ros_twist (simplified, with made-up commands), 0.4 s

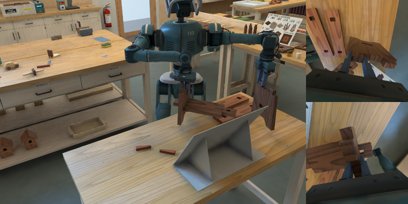R 413 30 1051, 0 -1 -100, -28 -96 1, 20. L 442 429 1127, 2 -6 -100, 95 30 0, 32. Base. Camera 1789 20 1726, -88 -11 -47, -10 99 -4

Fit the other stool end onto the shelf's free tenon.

right_twist: {linear: {x: 0.000, y: 0.000, z: 0.000}, angular: {x: 0.00, y: 0.00, z: 0.00}}
right_gripper: {position: 0.000}
left_twist: {linear: {x: 0.000, y: 0.000, z: 0.000}, angular: {x: 0.00, y: 0.00, z: 0.00}}
left_gripper: {position: 0.026}
cmd_vel: {linear: {x: 0.012, y: -0.040}, angular: {z: 0.071}}
